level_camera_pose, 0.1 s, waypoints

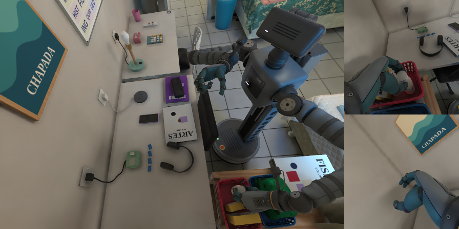R 85 452 340, -5 2 -100, -95 -31 4, 49, tips 15 15 124, 23 79 125, 6 78 125, -10 40 66, -21 39 60. L 204 792 53, -10 94 33, 96 0 29, 23, tips 15 -28 124, 24 -67 125, 6 -64 125, -10 -41 57, -21 -40 53. Camera 1739, -10 87 49, 99 12 0
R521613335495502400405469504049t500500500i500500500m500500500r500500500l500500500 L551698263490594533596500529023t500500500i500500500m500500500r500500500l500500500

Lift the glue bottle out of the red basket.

R521613335495501400405469504049r500500501 L551698263490594532596501529008t501485496i499509498m499507497r499499499l500500499
